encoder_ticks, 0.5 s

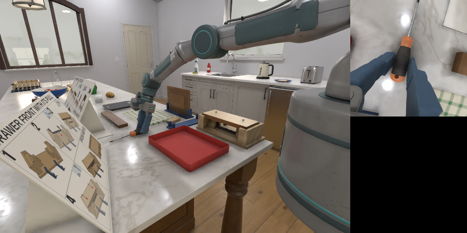R joints -8 90 31 23 58 86, 777 183 16, 1 34 -94, 100 -1 0, 33. Torso joints 423. Base. Camera -5 560 374, 75 -58 -33, -62 -78 -2
1962,3068,2405,2314,2707,3026,33,423,0,0,2048

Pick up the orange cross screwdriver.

1964,3010,2476,2320,2699,2995,0,423,0,0,2048
